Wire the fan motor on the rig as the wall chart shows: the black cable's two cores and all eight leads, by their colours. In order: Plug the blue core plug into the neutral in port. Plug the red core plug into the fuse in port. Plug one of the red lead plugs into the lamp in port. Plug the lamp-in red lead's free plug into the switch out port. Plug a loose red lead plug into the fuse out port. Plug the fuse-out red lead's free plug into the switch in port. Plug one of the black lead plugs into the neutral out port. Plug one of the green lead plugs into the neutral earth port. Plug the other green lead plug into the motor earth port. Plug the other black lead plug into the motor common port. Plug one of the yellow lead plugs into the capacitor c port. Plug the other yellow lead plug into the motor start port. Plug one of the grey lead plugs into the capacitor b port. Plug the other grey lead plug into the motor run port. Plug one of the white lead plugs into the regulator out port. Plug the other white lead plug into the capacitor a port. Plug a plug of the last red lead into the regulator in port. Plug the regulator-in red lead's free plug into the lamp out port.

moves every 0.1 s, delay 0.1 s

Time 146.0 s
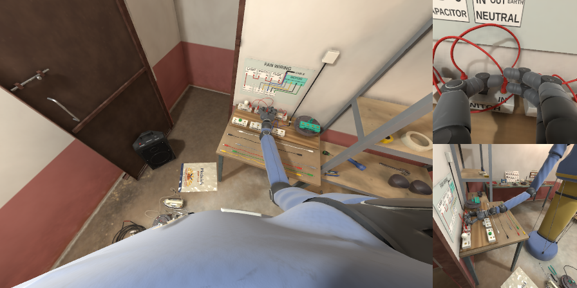C557 R612717480528516595596498471001t500486658i515506661m485513660e577678290

hold
hold
Rt500502499i500498498m500498499
Rt500498500i500505499m500502500
Rt500493500i500512499m500506500
Rt500492501i500513499m500507500
Ri500510500m500506501
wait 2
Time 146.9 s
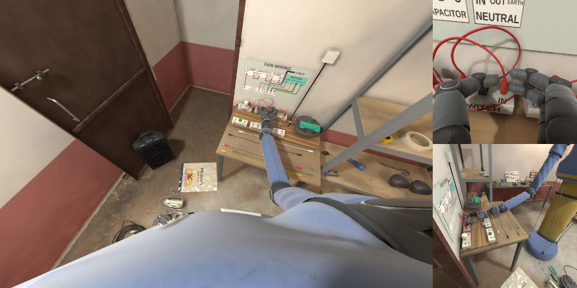C557 R612717480529516595596498471019t500478659i515520660m485520660e577678291

hold
R498497496
R497496491
R495494483
R493490476e503507477
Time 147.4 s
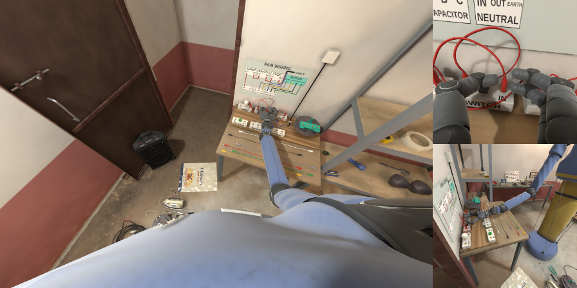C557 R611716476529516594596498471021t500477659i515521660m485521660e577680286

R490484472e503508472
R488478474
R484474476498501507500
R478473475493503518500
R472474474489504526500e473508483
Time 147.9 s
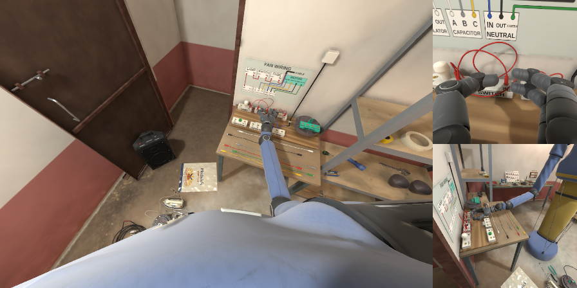C557 R603706463528524593595508470021t500477659i515521660m485521660e573685272

R467476473487506529500e465506490
R463480473486508529500e457503498
R459484473485509528500e450500505
R455488474485511526500e449498510
R453491474484512526500e452495515
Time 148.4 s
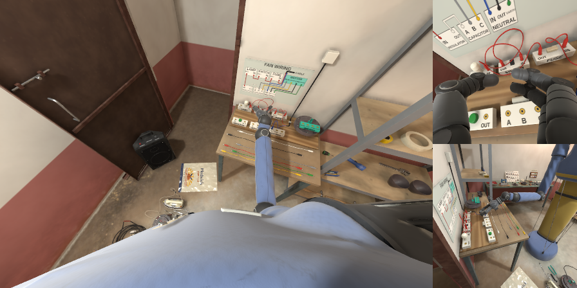C557 R585698449519557580576543451021t500477659i515521660m485521660e551686270

R451495474483514525500e464494519
R451498475483516523500e483493523
R450503476482517522500e507494527
R451506477481518521500e530493532
R453510478481519519500e547491539
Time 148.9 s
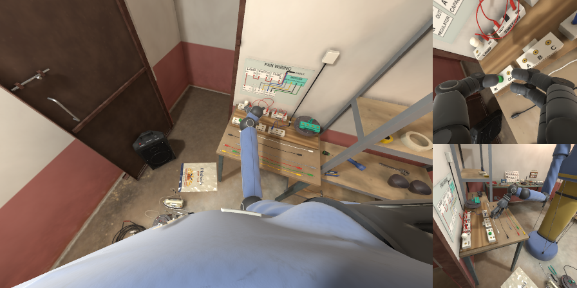C557 R562699437509580559541551424021t500477659i515521660m485521660e542684276

R455514480480520517500e552487545
R458519482479521516500e547484547
R463522485479523514500e533481545
R468526487479523512500
R473528489479524510500
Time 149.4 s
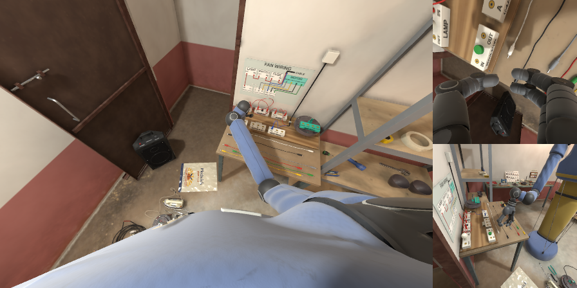C557 R537711426499597524491524403021t500477659i515521660m485521660e565677298

R478530491481522508500
R486529495485517505500
R492525497490511503500
R497519498495505501500
R498511498
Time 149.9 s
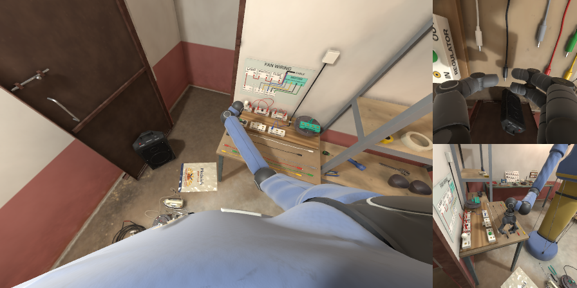C557 R531726423493600503464500407021t500477659i515521660m485521660e559673306

R499504498
hold
hold
hold
hold
R499505500t500503499i500499499m500499499
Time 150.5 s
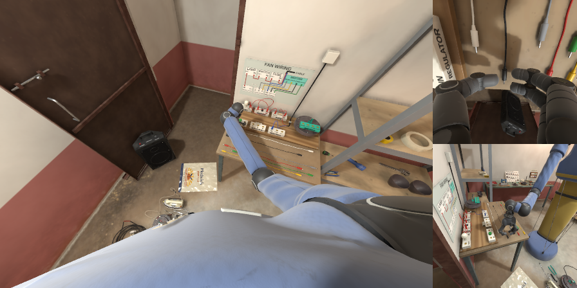C557 R531727423493600503464500407021t500477659i515521660m485521660e557673306

R499512500500499500500t500505499i500497499m500497499
R498514500t500502500i500499500m500499500
R499511499t500503499i500498499m500497499
R499509499t500499501i500500501m500500501
R499507498
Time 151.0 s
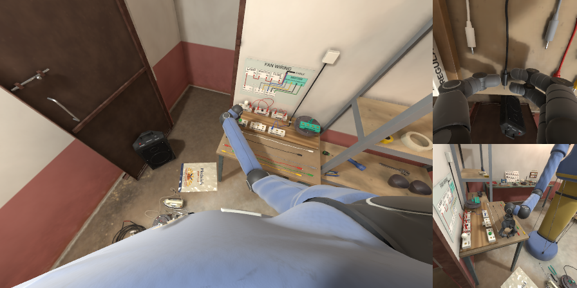C557 R531734424493600502465500406015t500482658i515519659m485519660e550674305

R499503499t500498501
hold
hold
hold
Rt500504500i500495500m500495500
Rt500505500
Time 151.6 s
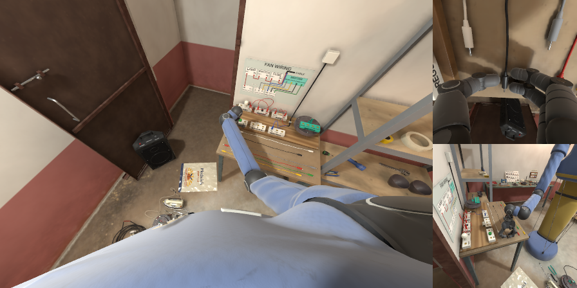C557 R530735424493600502465500406016t500480659i515518660m485518661e548674304

Rt500505500i500495500m500494500
Rt500504500i500495500m500494500
Rt500503500i500495500m500494500
Rt500498500i500495500m500500499
R500499499t500500499i500499499m500498498
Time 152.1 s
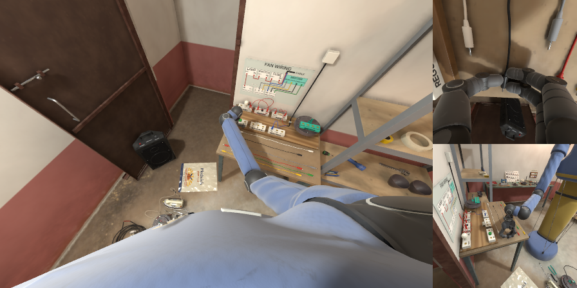C557 R530735424493600503465500406005t500485659i515511661m485512661e548674304

Rt500503497i500498498m500496497
Rt500504498i500499499m500497499
R499496499
R499493499
R500491499m500496498
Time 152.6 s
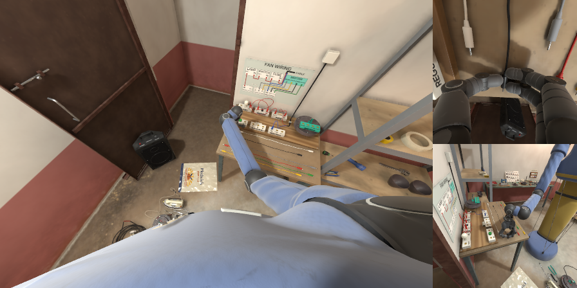C557 R530734424494600503465500406004t500485658i515511660m485512661e549674305

R500489499t500504498i500498499m500495498
R500487499
R500486499
R499490499t500505497i500497498m500494497
hold
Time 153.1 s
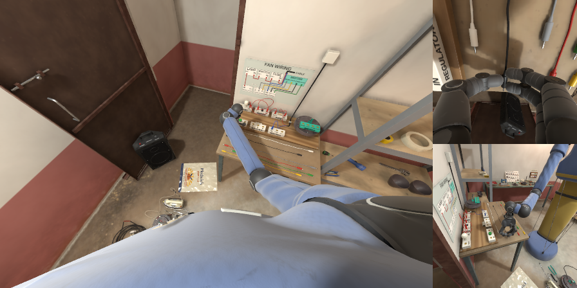C557 R531729424494600503465500406003t500485658i515511660m485512661e555673306

Rt500506497i500496498m500493496
hold
hold
Rt500507497i500495498m500492496
hold
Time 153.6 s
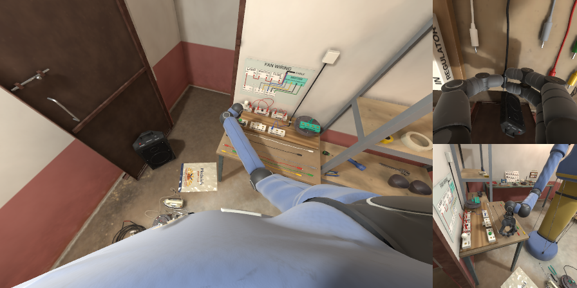C557 R531729424493600502465500406003t500486659i515510660m485512661e555673306

hold
R503485498500498500500
R509471497501494499500
R520465495502484496500
R530466492502474494500
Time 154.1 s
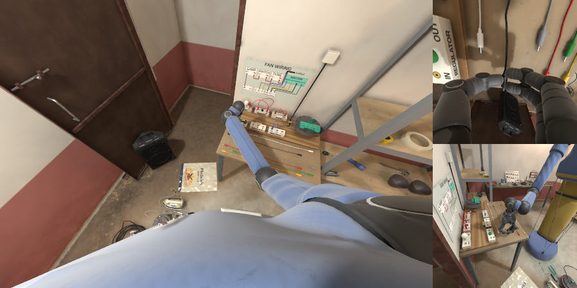C557 R535720423496600503475502403003t500486659i515510660m485512661e567672306

R540469490503469492500
R547473488504469491500
R553479486505469489500
R556482487506470488500
R558487486507471487500
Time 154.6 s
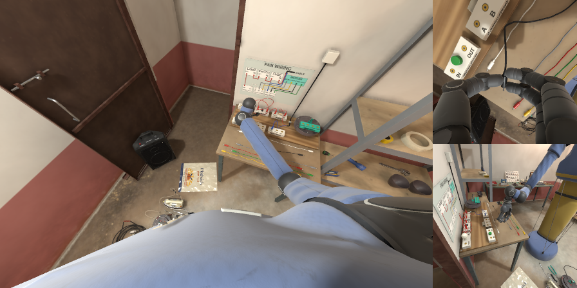C557 R557709417509599512526509404003t500486659i515510660m485512661e588672300

R560490487509472486500
R558493488511473485500
R555495490513475484500
R548498492513478485500
R541501494514480486500e451528432
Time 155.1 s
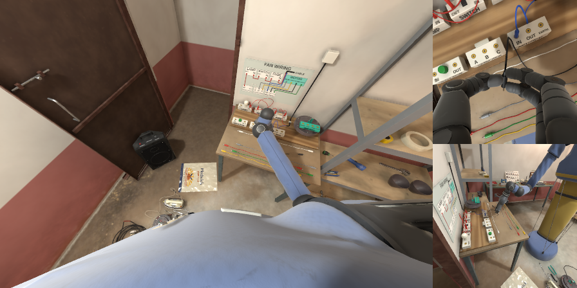C557 R589704412523589540573511433003t500486659i515510660m485512661e597680269

R536503496515482486500e439526432
R533504497516484487500e437519440
R530504498517485488500e442513450
R529506499520484488500e459507454
R529509501523483488500e488501455
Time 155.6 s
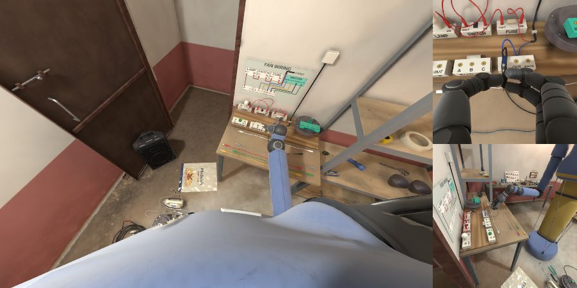C557 R608705412525568568592505461003t500485659i515510660m485512661e570689241

R525510503525483490500e513497459
R521510504526484491500
R516510506526485493500
R513509508526486494500
R509509511525487496500
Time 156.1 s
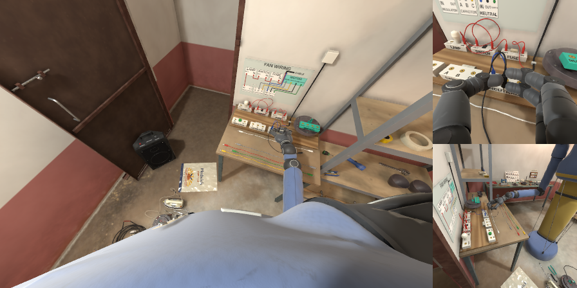C557 R618709417511529595599499489003t500485659i515510660m485512661e580686228

R508510516520490497500
R506509521513494499500
R503506521506497500500
R500504515502499500500t500508495
hold
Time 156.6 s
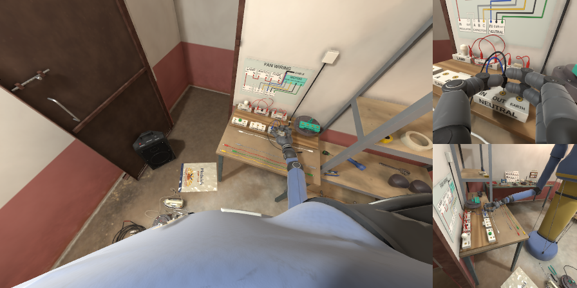C557 R621713426501509600600497499003t500486659i515510660m485512661e586686236

hold
hold
hold
hold
R498501498
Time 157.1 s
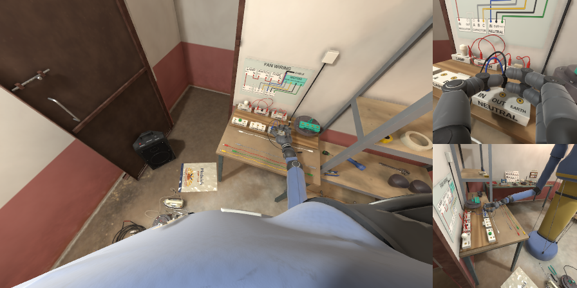C557 R621713427502509600600497499003t500486659i515510660m485512661e586686237

R498503496
R498504497
R499504500
R499504501
R499503500
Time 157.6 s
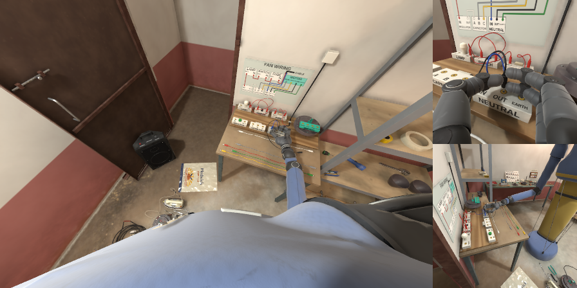C557 R621716426502509600600497499003t500486659i515510660m485512661e586686237

R499501499
hold
hold
hold
hold
R499502500
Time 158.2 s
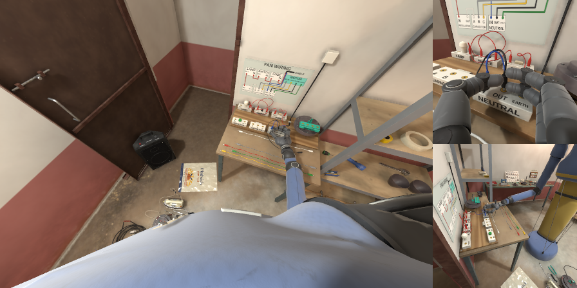C557 R621717426502509600600497499003t500486659i515510661m485512661e586686237

R499505499
R499504499
hold
hold
hold
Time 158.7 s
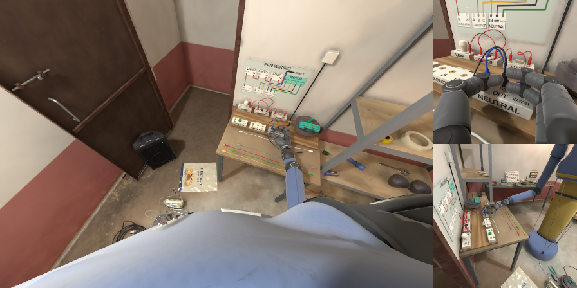C557 R621718426502509600600497499003t500486659i515511661m485512661e586686238

hold
hold
Rt500504498i500498499m500496498
Rt500500499i500499500m500499500
Rt500498500i500502500m500502500
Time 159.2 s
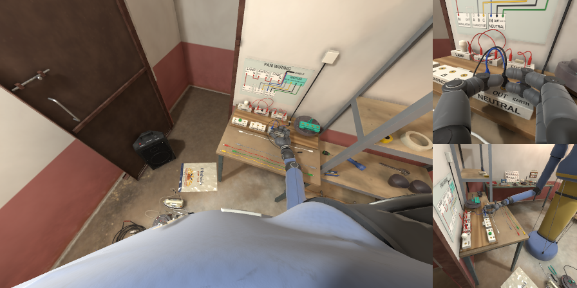C557 R621718426502509600600497499003t500486659i515511661m485512661e586686238

Rt500497500i500503500m500503500
Rt500495500i500505500m500505500
Rt500495500i500508500m500506500
Rt500497500i500508499m500504499
Ri500507499
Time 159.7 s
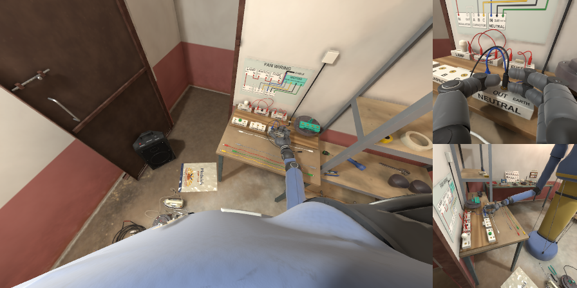C557 R621719426502509600600497499015t500480659i515517661m485518661e586686238

Ri500502500
Ri500499500
R499495501
R500489505
R500487506i500499500
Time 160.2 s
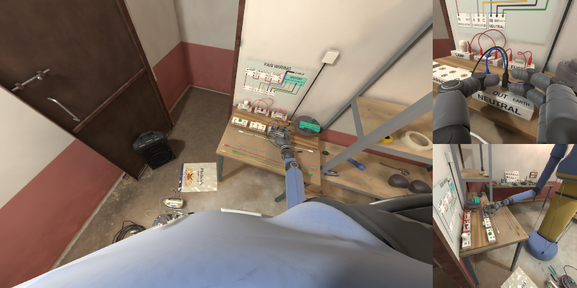C557 R621717427502509600600497499017t500479659i515519660m485519660e586686238

hold
R499497500
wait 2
Rt500505500i500495500m500495500
hold
Rt500505500i500495500m500495500
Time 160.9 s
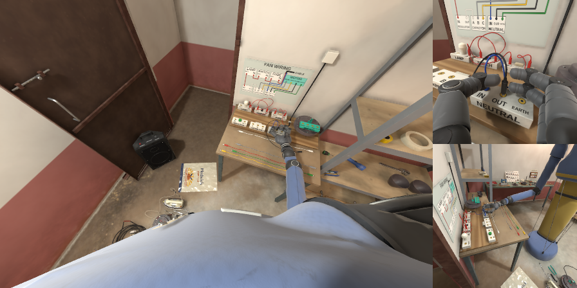C557 R621716428502509600600497499010t500483659i515516660m485516660e586686239

Rt500504500i500495500m500495500
Rt500498499i500495500m500500499
Rt500498499i500495500m500500499
Ri500495500
Ri500495500
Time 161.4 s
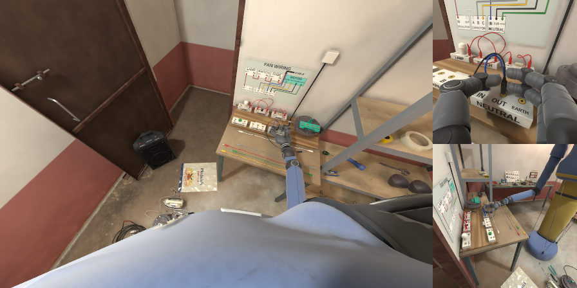C557 R621716428502509600600497499007t500482659i515509660m485515660e586686239

Ri500495500
Rt500501500i500498500
Rt500508496i500495496m500494497
Rt500515492i500489493m500488494
Rt500517490i500487491m500487493
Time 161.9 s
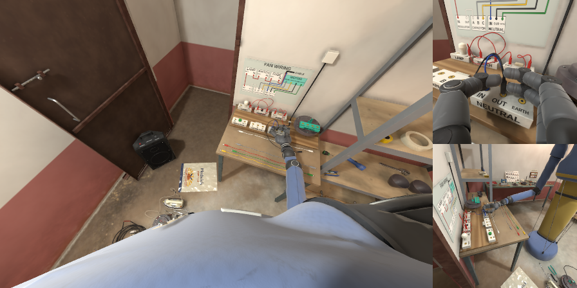C557 R621716428502509600600497499002t500485657i515505659m485513659e586686239

Rt500512493i500490494m500490495
Rm500489495
R499499500t500511494
R499502500
R499506499t500512494
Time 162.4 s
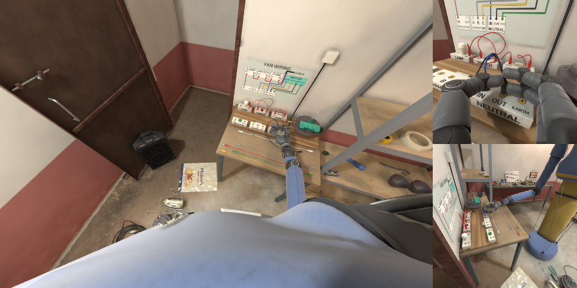C557 R621716429502509600600497499000t500486657i515505660m485513660e586686239

R499509498t500513493i500489493m500487494
R499512498t500515491i500487492m500486492
R499513499t500517490i500486491m500484491
hold
R499505499i500486491m500484492
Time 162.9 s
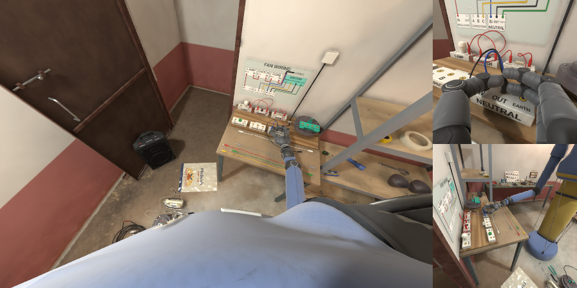C557 R621718429502508600600497499000t500487657i515505659m485513660e586686241

R499500500
R499498500
R499498500
hold
hold
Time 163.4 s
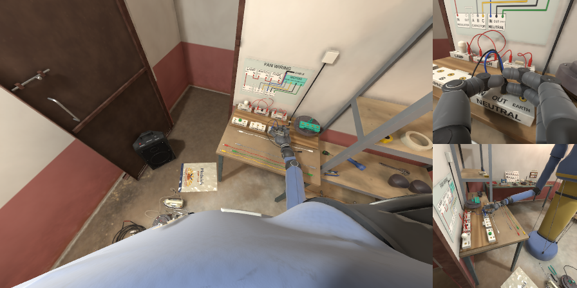C557 R621717428502509600600497499000t500487657i515505659m485513660e585686240

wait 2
Rt500514491i500488492m500486492
Rt500505496i500499496m500494496
Rt500494501i500511500m500504499
Rt500491502i500515500m500507500
Rt500490503i500514501m500508501
hold
Rt500498500i500503500m500502500
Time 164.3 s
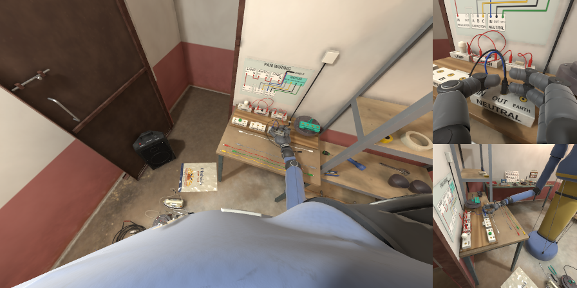C557 R621717429502509600600497499020t500478659i515520660m485520660e585686240

hold
R499497495t500501500i500499500m500499500
R499496490t500501500
R500494483e504498484
R500490475
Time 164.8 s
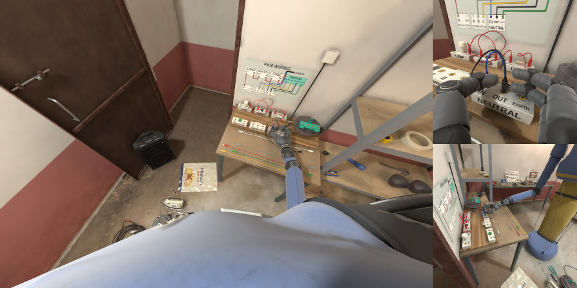C557 R621717426502509600600497499021t500477659i515521660m485521660e586686236

R498485471
R494477473500500500500
R490475478495503497500e501497473
R486478483486507492500e503496476
R483480485479511488500e499498485
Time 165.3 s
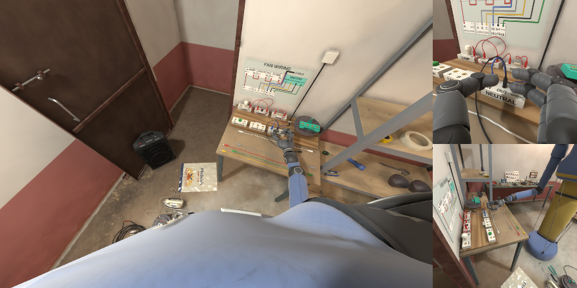C557 R618708414505515599600494496021t500478658i515521660m485521660e585684221

R479481485476511486500
R475483484474507485500
R472483485473504484500
R472486487474501485500e497504523
R474490489478498488500e508502525
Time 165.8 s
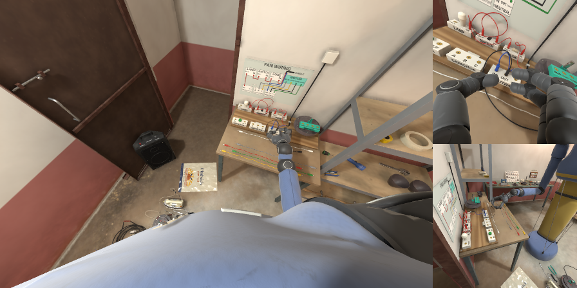C557 R607700406526551582594465492021t500478658i515521660m485521660e581686224

R478493491482496490500e520499525
R480494492483495491500e532495529
R479494492483494491500
R479494493483492491500
R479496493483490491500
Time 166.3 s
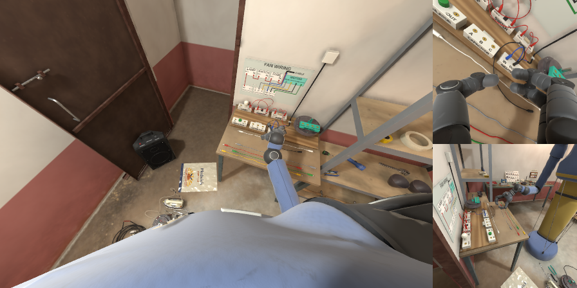C557 R596698400530570565586451514021t500478658i515521660m485521660e601682238

R479496494484488491500
R479496494484487491500
R474497493481482490500
R466497491476474488500
R459498490475467487500
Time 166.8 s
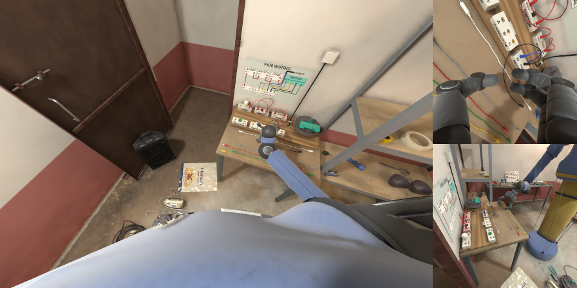C557 R585698396529581551571446544021t500478658i515521660m485521660e628668258

R459499491476463488500
R463502491478461490500
R466505491481459491500
R469507492484458492500
R471507493486458492500
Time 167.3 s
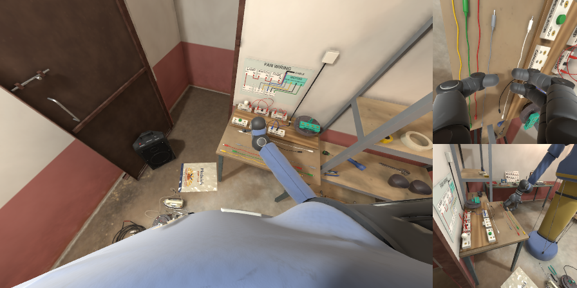C557 R564700391520593531505468594021t500478658i515521660m485521660e604679261

R473507494487458493500e453516493
R475508495489457494500e452515492
R477509495490456495500
R478509494491456495500
R480509495493456495500
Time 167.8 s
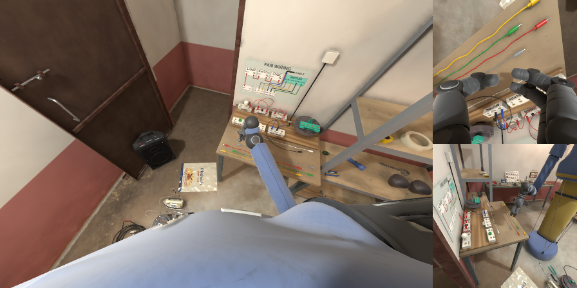C557 R553705388511597523439489578021t500478658i515521660m485521660e584685257

R482510496494455496500
R484510497494455497500
R485510497495456497500
R486510497496457497500
R488510497496458498500e463499501
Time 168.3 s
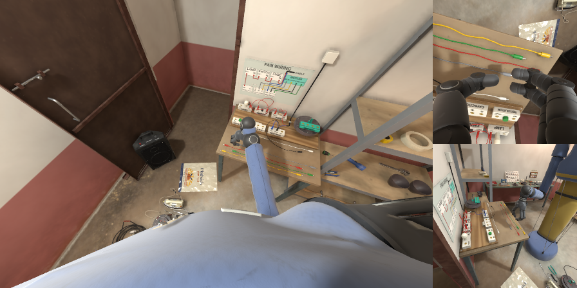C557 R543712387501599515400501501021t500478658i515521660m485521660e554689253

R490510498497458499500e468498503
R491511498497457499500e469497505
R492511498497456499500
R492511498498457499500
R493511498498461499500e488498507
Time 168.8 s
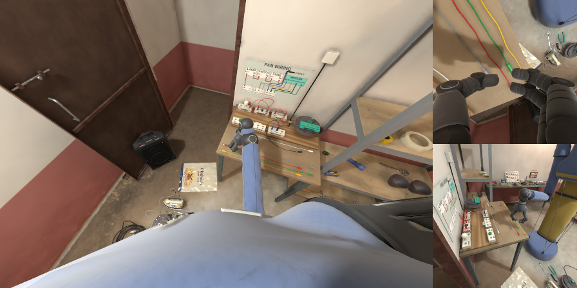C557 R538719386494600507428501430021t500478658i515521660m485521660e536687256

R495512499499468499500e500500505
R497513499499477500500e501500504
R497514499500488500500e500500501
R498512499
hold
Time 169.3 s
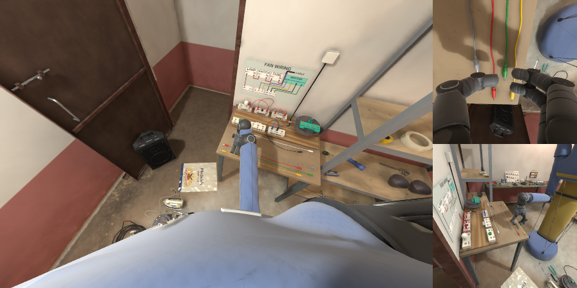C557 R537726385493600503464500407021t500478658i515521660m485521660e536687256

R499501499
R499499499500500500500
R499499499
hold
hold
R499505498
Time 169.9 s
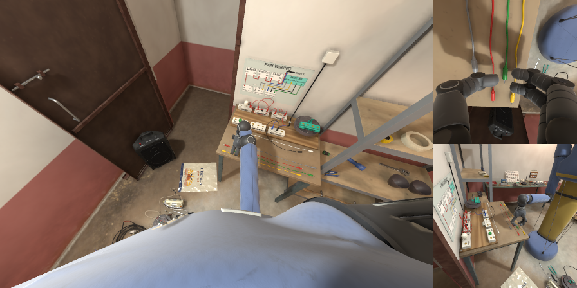C557 R537727385493600502464500407021t500478658i515521660m485521660e536687256

R500511498t500503499i500497499m500497499
R500514498t500502500i500498500m500498500
R499512498t500504498i500496498m500496498
R499510498t500499500i500500501m500500501
R499507499t500499501i500500501m500501501
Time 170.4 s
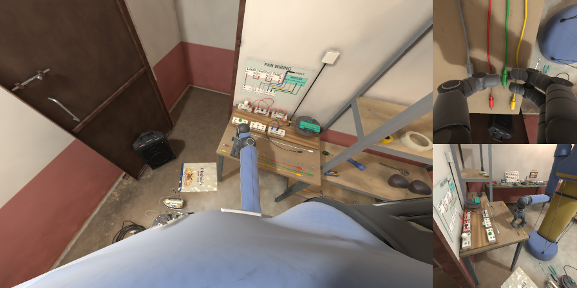C557 R537734385493600502464500407015t500481657i515518659m485518659e538688255

R499503499
hold
hold
Rt500505500i500496500m500496500
Ri500495500m500495500
Rt500505500i500495500m500495500
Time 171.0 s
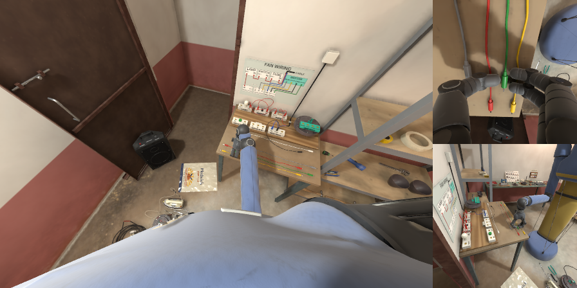C557 R537735385493600503464500407011t500483659i515516660m485516660e538688254

Rt500504500i500495500m500495500
Rt500503500i500495500m500495500
Rt500503500i500495500m500495500
Rt500499499i500498499m500499499
Rt500502498m500497498
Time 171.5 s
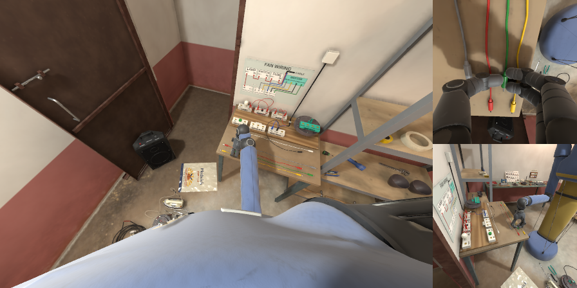C557 R537735385493600503464500407003t500485659i515510661m485512661e538688255

Rt500505496i500497497m500495496
Rt500507496i500496497m500494497
hold
R499497499t500507496i500495497
R499494499
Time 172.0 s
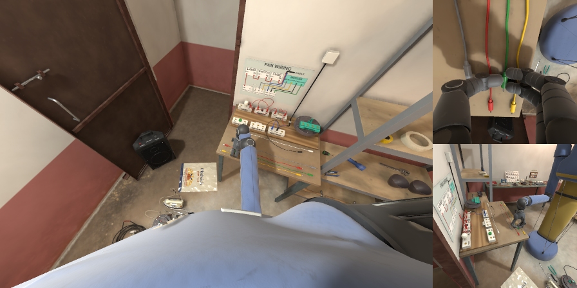C557 R537735385493600503464500407003t500485658i515510660m485512661e538688254

R500491499m500493496
R500489499
R499487500
R499487500
R499491499
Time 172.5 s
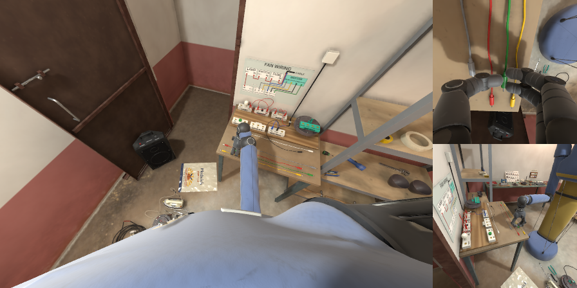C557 R537730385493600503464500407003t500485658i515510660m485512660e537687255

hold
hold
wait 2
R503486500501504500500
R507474500502509500500
R511472500506523499500
